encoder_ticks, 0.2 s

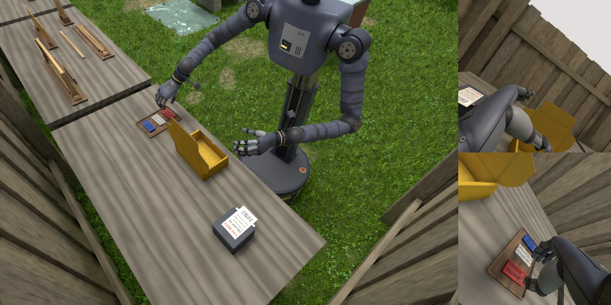R joints 11 48 -17 106 19 -67 22, 536 -403 95, 5 -30 -95, 100 0 6, 40, tips 15 19 124, 21 75 125, 4 74 125, -12 75 122, -27 77 109. L joints 4 24 -20 109 60 -10 38, 559 86 239, 40 -91 -11, -89 -35 -30, 96, tips 15 12 123, 21 -106 124, 4 -106 125, -13 -107 122, -28 -104 102. Torso joints 813. Base. Camera 1095 489 1005, -46 -40 -79, -66 75 1
2173,2595,1855,3252,2261,1281,2293,40,15,19,124,21,75,125,4,74,125,-12,75,122,-27,77,109,2099,2323,1826,3284,2735,1936,2479,96,15,12,123,21,-106,124,4,-106,125,-13,-107,122,-28,-104,102,813,0,0,2048

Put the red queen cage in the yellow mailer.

2157,2579,1846,3208,2239,1332,2292,40,15,19,124,21,75,125,4,74,125,-12,75,122,-27,77,109,2099,2323,1826,3284,2734,1936,2479,96,15,12,123,21,-106,124,4,-106,125,-13,-107,122,-28,-104,102,812,0,0,2048
